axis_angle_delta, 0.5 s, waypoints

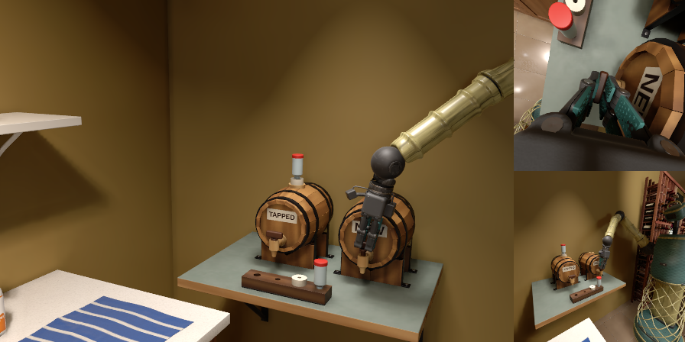R 719 -301 154, 21 -4 -98, 0 -100 4, 12. Camera 406 1015 613, 43 -88 -20, -90 -44 1

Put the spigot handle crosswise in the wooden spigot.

position: 0.0 0.0 -1.3; rotation: -0.94 -0.35 0.03 0.1; gripper: 0.0
